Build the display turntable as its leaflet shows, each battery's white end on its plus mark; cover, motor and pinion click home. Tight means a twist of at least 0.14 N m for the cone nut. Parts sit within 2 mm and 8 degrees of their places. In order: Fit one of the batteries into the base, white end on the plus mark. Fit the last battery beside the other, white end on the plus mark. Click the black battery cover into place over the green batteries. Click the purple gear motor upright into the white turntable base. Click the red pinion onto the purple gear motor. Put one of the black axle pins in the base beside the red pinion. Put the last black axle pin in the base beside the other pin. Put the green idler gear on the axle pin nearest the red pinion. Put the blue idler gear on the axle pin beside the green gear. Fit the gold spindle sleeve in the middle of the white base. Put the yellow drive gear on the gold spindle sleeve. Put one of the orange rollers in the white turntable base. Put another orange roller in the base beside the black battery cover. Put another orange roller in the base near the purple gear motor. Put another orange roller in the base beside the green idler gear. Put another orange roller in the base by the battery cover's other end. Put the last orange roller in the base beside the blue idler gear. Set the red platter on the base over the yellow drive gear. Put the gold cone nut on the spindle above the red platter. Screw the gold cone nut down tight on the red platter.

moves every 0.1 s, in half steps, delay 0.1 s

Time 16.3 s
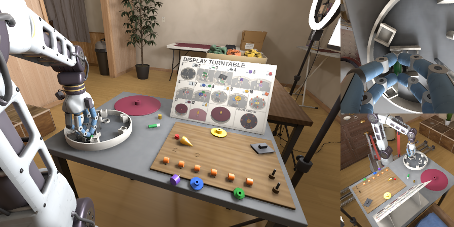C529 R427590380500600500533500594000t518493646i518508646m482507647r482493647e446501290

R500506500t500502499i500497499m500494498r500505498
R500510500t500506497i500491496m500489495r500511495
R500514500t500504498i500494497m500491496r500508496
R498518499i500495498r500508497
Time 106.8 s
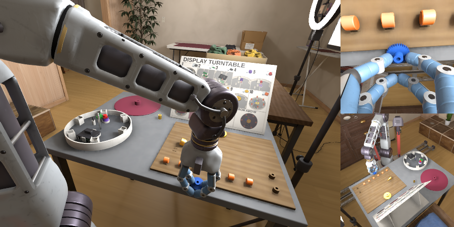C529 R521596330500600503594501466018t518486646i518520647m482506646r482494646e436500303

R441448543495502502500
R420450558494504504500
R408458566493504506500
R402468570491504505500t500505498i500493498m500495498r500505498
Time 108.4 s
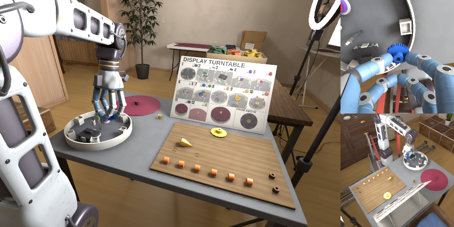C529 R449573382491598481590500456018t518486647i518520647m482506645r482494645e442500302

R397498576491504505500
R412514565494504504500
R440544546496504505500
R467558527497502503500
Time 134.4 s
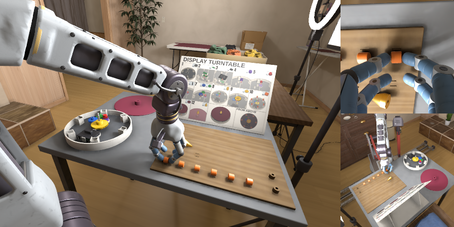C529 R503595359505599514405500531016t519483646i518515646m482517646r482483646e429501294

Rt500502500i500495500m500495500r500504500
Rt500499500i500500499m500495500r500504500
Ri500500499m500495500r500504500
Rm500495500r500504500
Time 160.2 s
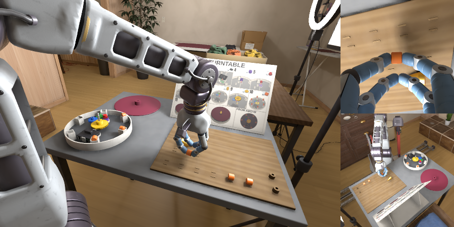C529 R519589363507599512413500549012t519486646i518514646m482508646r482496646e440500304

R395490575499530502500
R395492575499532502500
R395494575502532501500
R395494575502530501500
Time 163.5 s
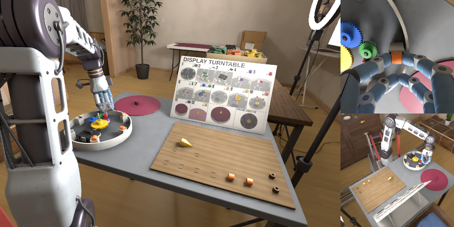C529 R432590424515599502481501598012t519485646i518514646m482508646r482496646e438504332

R500500500t500499500i500499500m500499500r500501500
Ri500501500m500501500r500499500
R500500500
Rt500499500i500502500m500501500r500499500
R500496500m500501500r500499500
R501474498t500495500i500505500m500505500r500495500
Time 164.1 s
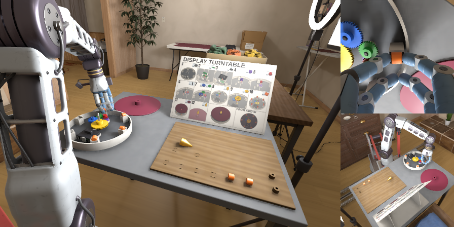C529 R432590424515599502481501598016t519484646i518515646m482509647r482494647e438504332

R509456495500498500500t500494500i500506500m500510500r500490500
R545462471500490500500t500496500i500505500m500510500r500487500
R581480445499480502500t500499500i500502500r500489500
R604492428499474502500t500501500
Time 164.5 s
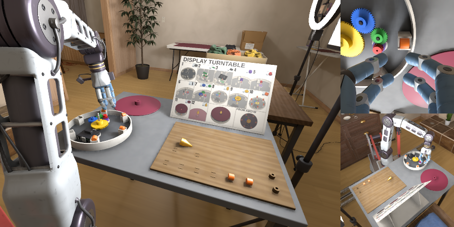C529 R436583422515599502478501597026t519478646i518520646m482517646r482486647e440503328

R608498428499472502500
R609500426499472502500
R609500426498472499500
R606500427498472499500
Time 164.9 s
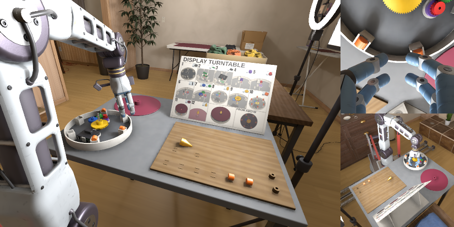C529 R462582404512599505456501590025t519479646i518521646m482520647r482480647e443500311

R606502427498472499500
R609502426500472500500
R608504428500472500500
R608504428499470497500
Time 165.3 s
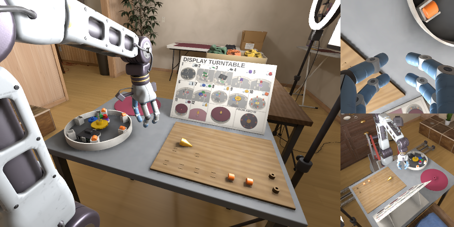C529 R485583389510599508439500579025t519479646i518521646m482520647r482480647e441500300

R608504428499470497500
R608504428498472499500
R608506428500472500500
R610508429501472498500
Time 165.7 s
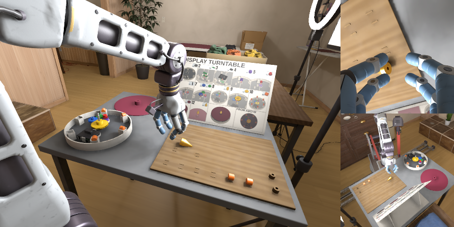C529 R504583375508599510425500566025t519479646i518521646m482520647r482480647e438500300

R611508427499472497500
R610510429499472497500
R610510429501472498500
R607514430501474498500
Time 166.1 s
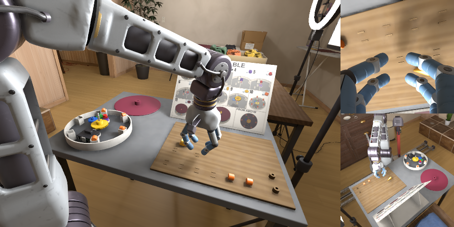C529 R530585358506599513412499547025t519479646i518521646m482520647r482480647e443500306

R599518435501476498500
R575520451499480497500
R550520469499486497500
R523512486
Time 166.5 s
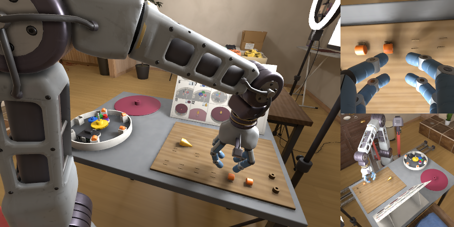C529 R547589346504599515406499533025t519479646i518521646m482520647r482480647e457501310

R508506497
hold
hold
R500510500
R502522501
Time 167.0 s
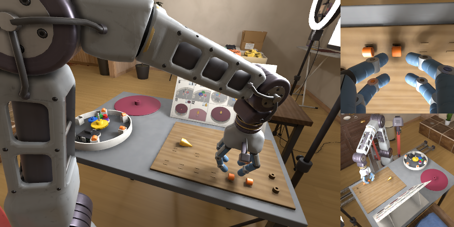C529 R550590344505599514405500530025t519479646i518521646m482520647r482480647e460501310

R502526501
R502524501
R500514500
hold
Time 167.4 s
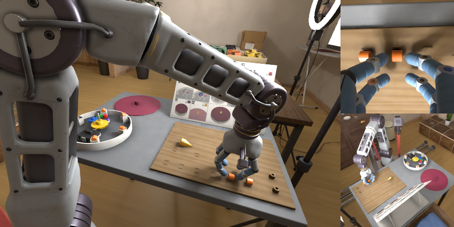C529 R551595344505599514405500530025t519479646i518521646m482520647r482480647e461502311

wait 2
Rt500503500i500497500m500497500r500504500
Rt500505500i500496500m500495500r500505500
Ri500496500r500505500
Rt500505500i500496500m500495500r500505500
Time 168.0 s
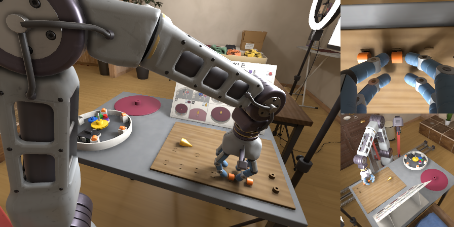C529 R551596344505599514405500530021t519482646i518519646m482518647r482482647e461502311

Rt500504500i500496500m500495500r500505500
Rt500504500i500496500m500495500r500505500
Rt500499500i500501500m500495500r500505500
Rt500499500i500501500m500495500r500505500
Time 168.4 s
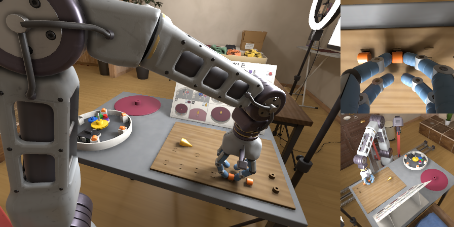C529 R551596344505599514405500530014t519486647i518516647m482513647r482488647e461502311

Rm500495500r500505500
Rm500495500r500505500
Rt500502499i500497499m500498499r500503499
Rt500506498i500491497m500493496r500507496
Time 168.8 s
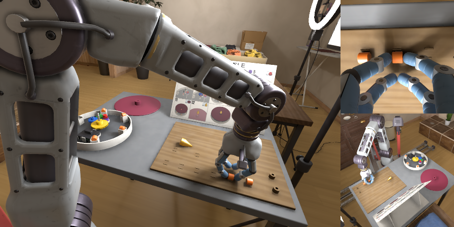C529 R551596344505599514405500530016t519485647i518517647m482508647r482492647e461502311

R495492502500498500500t500503500i500497500m500497500r500503500
R482476506500496500500t500502500i500497500m500496499r500504499
R456466512500490500500t500505498i500493498m500491497r500509497
R422468522498484499500i500491496
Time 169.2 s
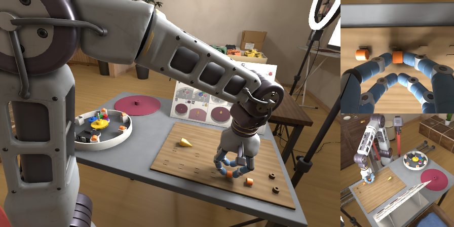C529 R549593345505599514404500529013t519486647i518516647m482507647r482494647e459501310

R397472529498480499500t500506497i500490496m500490495r500511495
R387478531499476502500t500506498m500490496
R385484532499476502500
R385488532499476502500i500492497
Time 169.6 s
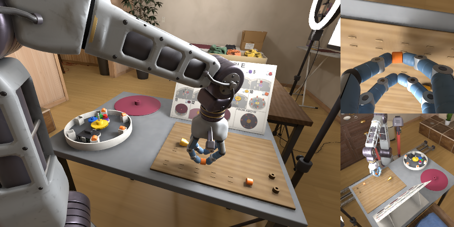C529 R529587350503599514401501515012t519487646i518514646m482506647r482494647e443500305

R385488532499476502500
R385490532499476502500
R383492531499476502500
R383492531501474503500
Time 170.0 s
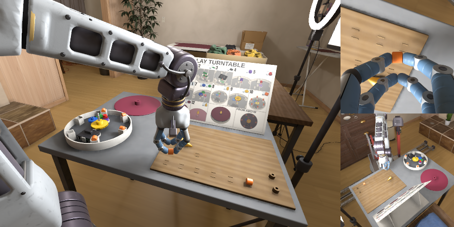C529 R505585357501599513400501498012t519487647i518515646m482506647r482494647e429501295

R384494534501474503500
R384494534501476503500
R384496534501476503500
R384496534501476503500
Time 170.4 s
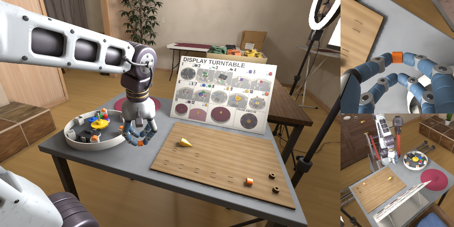C529 R480583364498599512402501479012t519487647i518515646m482506647r482494647e425504281

R382498533501476503500
R382498533501476503500
R384498534501474503500
R383500536501474503500
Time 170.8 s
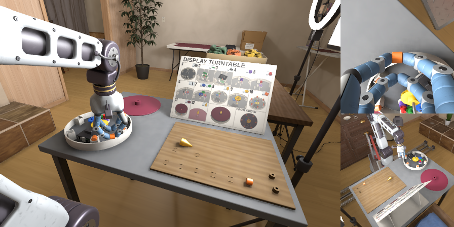C529 R452583372496599512408501460012t519487647i518515646m482506647r482494647e435506272

R381502535500476504500
R381504535500476504500
R388504536503476503500
R396508532503478503500
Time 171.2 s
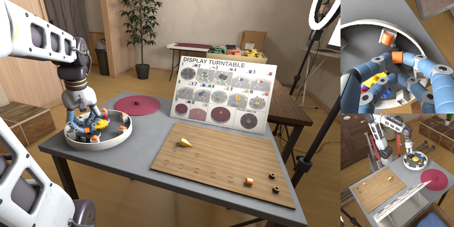C529 R430583378493599511416500446012t519487647i518515646m482506647r482494647e446504278

R416510526501484503500
R443512517501488503500
R468510510
R487506505
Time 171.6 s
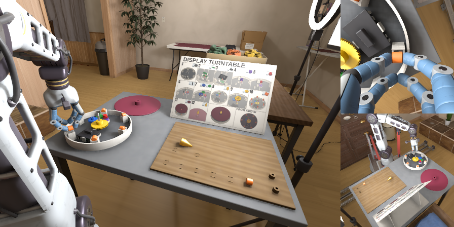C529 R412585383491599511423500436012t519487647i518515646m482506647r482494647e449501289

R497502503
hold
hold
R500502500500498500500
R502506501
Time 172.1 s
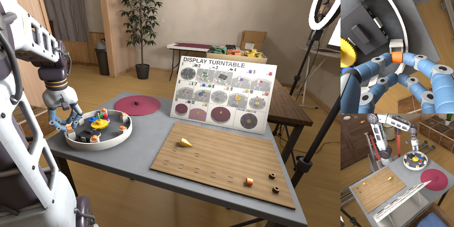C529 R410586384490599511424500435012t519487647i518515646m482506647r482494647e449501290

R502510501501498498500
R502512501
R500512500
R501512498
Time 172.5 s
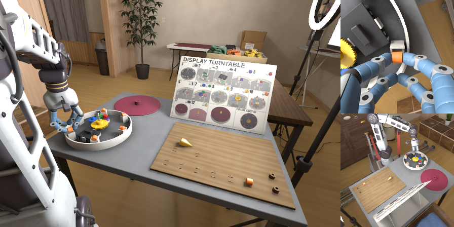C529 R410588384491599512425501434012t519487647i518515646m482506647r482494647e448501290

R501508498
R500504500
hold
hold
Rt500503499i500496499m500495498r500505498
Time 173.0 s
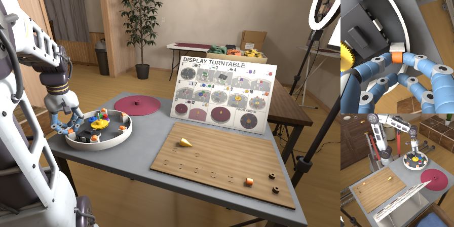C529 R411589384491599512425501434012t519487647i518515646m482506647r482494647e448501291

R500498500t500501500i500500501m500499500r500501500
Rt500499500i500501500m500501500r500499500
hold
Rt500499499i500501499m500501499r500499499
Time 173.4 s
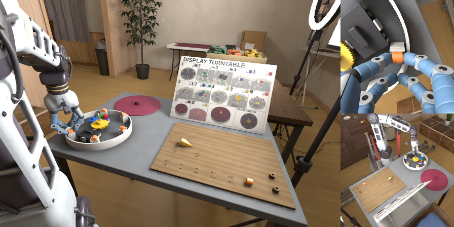C529 R411589384491599512425501434014t519486647i518516647m482507647r482493647e448501291

R500496500t500499500m500501500
R500478500t500495500i500505500m500505500r500495500
R507460499t500492500i500508500m500511500r500489500
R544464488500508500500t500494500i500506500m500512500r500488500
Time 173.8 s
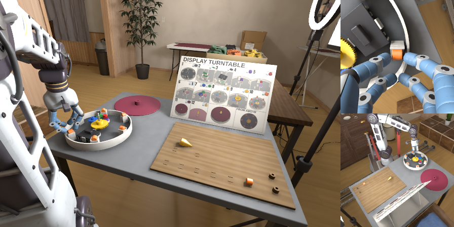C529 R411586384491599512425501434020t519483647i518519646m482510647r482491647e448501290

R584478476500516500500t500498500i500503500
R608490469498522499500t500501500i500499500r500495500
R615496468498524499500
R618500467498524499500i500498500
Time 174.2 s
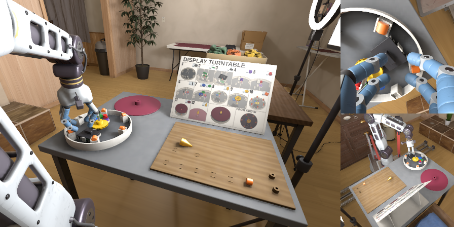C529 R429582379492599512417500444027t519479647i518523646m482520647r482480647e447503280

R618502467499522497500i500498500
R619502465499522497500
R617502464499524497500
R616502466499524497500
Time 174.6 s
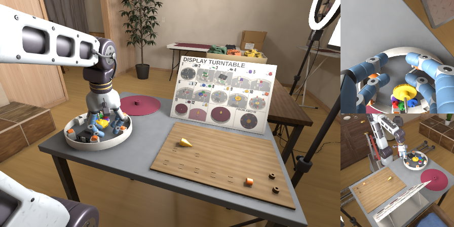C529 R454582372494599513409500458025t519479647i518521646m482521647r482480647e436506272

R618504467497524497500
R620504467497524497500
R620504467499522497500
R618504467499522497500
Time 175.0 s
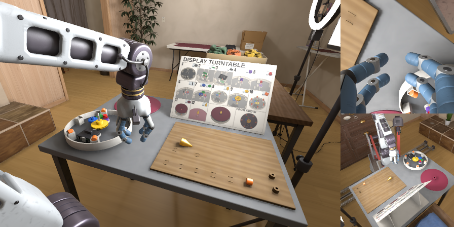C529 R479582364497599513403500475025t519479647i518520646m482521647r482480647e425505279

R618504467499524497500
R620506467498524499500
R620506467500524500500
R619506469501524498500
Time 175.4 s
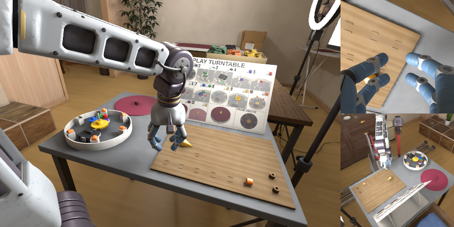C529 R504583357498599514400499491025t519479647i518520646m482521647r482480647e427502293

R619506469499522497500
R620508467499522497500
R620510467501524498500
R620510467501524498500
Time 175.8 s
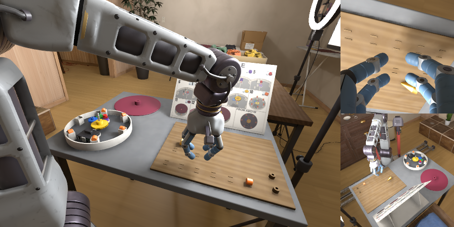C529 R526584351501599514400500506025t519479647i518520646m482521647r482480647e441500304

R617512469501522498500
R613514469501522498500
R603518471500520500500
R576520478500516500500
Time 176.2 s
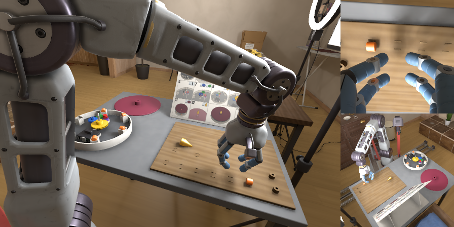C529 R553587343503599515403500524025t519479647i518520646m482521647r482480647e459501310

R548518488501510498500
R524510495
hold
hold
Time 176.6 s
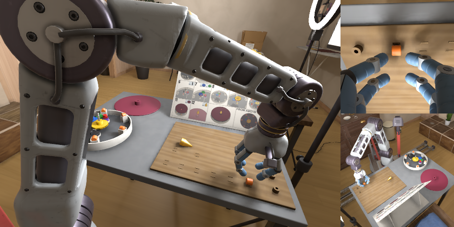C529 R562590341504599515405500530025t519479647i518520646m482521647r482480647e470504311

hold
R500512500
R500524500
R500528500
R500522500498500499500
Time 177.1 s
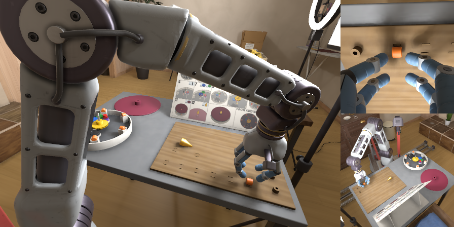C529 R562592341505599515405500530025t519479647i518520646m482521647r482480647e470504311

R500514500
hold
hold
hold
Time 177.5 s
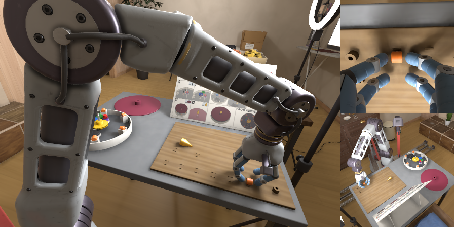C529 R562596341505599514405501530025t519479647i518520646m482521647r482480647e471504312

Rt500503500i500497500m500495499r500504500
Rt500505500i500496500m500494499r500505500
Rt500505500i500496500r500505500
Rt500505500i500496500m500495500r500506500
Rt500505500i500496500m500496500r500506500
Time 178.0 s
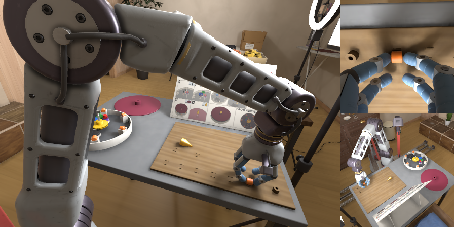C529 R562596341505599514405501530016t519484647i518517646m482515646r482484647e471504312

Rt500505500i500495500m500496500r500506500
Rt499500500i500501500m500495500r500506500
Rt500499500r500506500
Rt500499499i500500499m500495500r500506499
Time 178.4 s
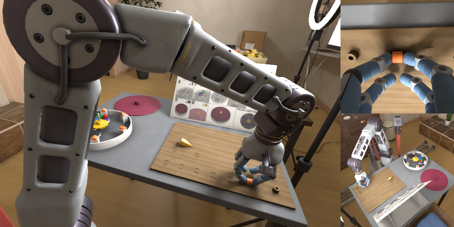C529 R562596340505599514405501530014t518486647i518516647m482511646r482491647e471504312

Rm500495500
Rm500495500
Rt500504499i500495499m500496498r500505498
Rt500507498i500491497m500493496r500509496
hold
